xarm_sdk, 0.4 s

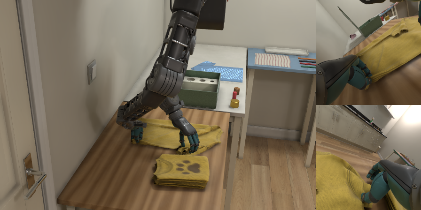R 19 183 34, -6 6 -100, -80 60 8, 49, tips 15 17 124, 21 80 125, 4 82 125, -12 82 122. L 256 144 15, -1 -8 -100, 8 99 -8, 0, tips 14 -46 122, 23 -55 125, 3 -54 124, -12 -50 122. Base. Camera -72 1683 965, 14 -89 -44, -99 -16 2
right.set_servo_cartesian([18.9, 183.3, 34.2, 175.2, 1.0, -127.0])
right.set_gripper_position(437)
right.move_thumb(15.3, 16.9, 123.9)
right.move_index(21.0, 80.3, 125.4)
right.move_middle(4.3, 82.3, 124.9)
right.move_ring(-12.3, 82.1, 121.7)
left.set_servo_cartesian([255.9, 143.6, 14.8, -175.5, -0.4, 175.2])
left.set_gripper_position(0)
left.move_thumb(14.2, -46.1, 121.6)
left.move_index(22.8, -54.9, 124.8)
left.move_middle(3.2, -54.4, 124.4)
left.move_ring(-12.4, -50.1, 121.6)
base.move(0.0, 0.0, 0.0)

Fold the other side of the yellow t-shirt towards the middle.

right.set_servo_cartesian([20.3, 184.3, 29.4, 174.6, 0.7, -127.0])
right.set_gripper_position(469)
right.move_thumb(15.5, 12.7, 124.8)
right.move_index(20.9, 81.0, 125.3)
right.move_middle(4.3, 80.8, 125.8)
right.move_ring(-12.3, 81.5, 121.7)
left.set_servo_cartesian([255.4, 143.5, 13.6, -175.6, -0.4, 175.2])
left.move_thumb(20.0, -74.8, 104.8)
left.move_index(19.4, -35.4, 115.5)
left.move_middle(4.9, -44.9, 119.5)
